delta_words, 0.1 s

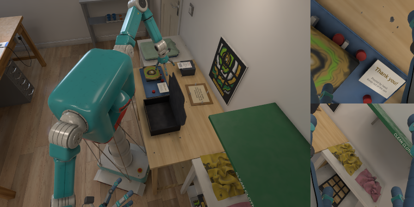R -85 672 117, 78 9 62, 62 4 -79, 126, tips 0 -73 123, 72 0 123, 0 72 123, -72 0 123. L 77 929 1105, 19 97 11, 97 -21 13, 126, tips 0 73 123, 95 0 110, 0 -73 123, -95 0 110. Base. Camera 1058, 0 78 62, 100 0 0

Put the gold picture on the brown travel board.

R right 0 L left 43 up 6 away 25 tipnear 3 ccw 2 tipleft 4t500500500i502500499r498500499 B500500500
